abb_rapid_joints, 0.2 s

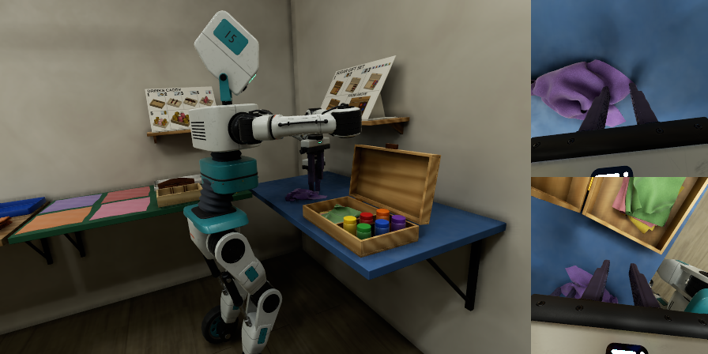R joints 91 56 -87 127 -87 93 -26, 356 -209 942, 0 1 -100, -99 -12 0, 39. L joints 95 -2 -118 67 -73 66 -15, 496 -31 821, 0 0 -100, 98 18 0, 38. Torso joints 356. Base. Camera -398 -1081 1234, 49 84 -23, 85 -51 -8
T_ROB_R: MoveAbsJ [91.1,56.0,-86.9,126.9,-86.7,92.6,-25.7], vmax, fine, tool0;
T_ROB_R: g_MoveTo 38.6;
T_ROB_L: MoveAbsJ [94.6,-2.4,-118.2,66.5,-73.2,66.2,-15.2], vmax, fine, tool0;
T_ROB_L: g_MoveTo 38.5;
Set_torso [355.6];
Set_base [0.0,0.0,0.0];

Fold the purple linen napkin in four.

T_ROB_L: MoveAbsJ [94.4,-2.4,-118.3,66.4,-73.3,66.1,-15.3], vmax, fine, tool0;
Set_base [-0.2,0.0,0.0];
